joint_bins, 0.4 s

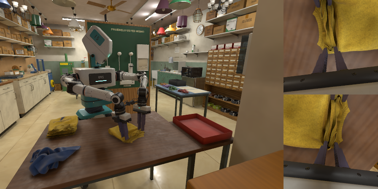R joints 89 9 -102 47 -78 73 -62, 622 -76 834, 5 13 -99, 99 14 7, 22. L joints 93 13 -109 59 104 -68 -39, 602 73 835, 8 -12 -99, -99 -13 -7, 22. Torso joints 322. Base. Camera 1298 -511 1306, -74 63 -24, 64 76 0

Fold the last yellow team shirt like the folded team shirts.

127 127 127 126 122 116 127 50 128 127 126 127 118 137 131 49 128 128 128 128
